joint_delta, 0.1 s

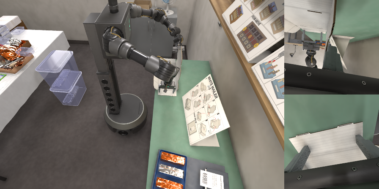R joints 82 32 -124 102 -45 -10 68, 457 -208 16, 1 17 -99, -100 3 0, 109. L joints 70 38 -101 80 -19 32 46, 569 116 125, 3 -88 -48, 99 -2 10, 0. Torso joints 810. Base. Camera 339 -1091 978, -7 65 -75, 100 8 -2

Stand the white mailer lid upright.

R490498499488509502492501 L500498492549448463556500 B500500500
